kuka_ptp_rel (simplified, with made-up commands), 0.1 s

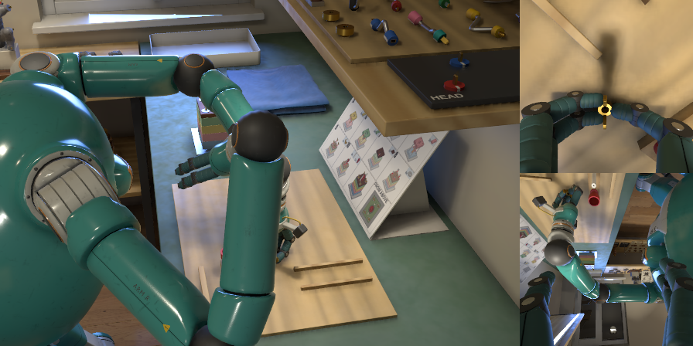R joints 41 66 39 128 131 -102 -105, 302 -243 332, 8 76 -64, -100 10 -1, 126, tips 0 -75 146, 12 74 147, -12 74 147. L joints 116 12 -96 74 -82 70 -69, 437 -136 6, 0 0 -100, -90 -44 0, 6, tips 0 13 129, 12 -10 130, -12 -9 130. Torso joints 417. Base. Camera -23 -1096 877, 35 78 -52, 91 -42 0

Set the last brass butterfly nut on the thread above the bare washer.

L: PTP_REL {A1 0.34, A2 0.26, A3 0.25, A4 0.33, A5 0.22, A6 0.29, A7 0.09}
L: GRIP(0.0)
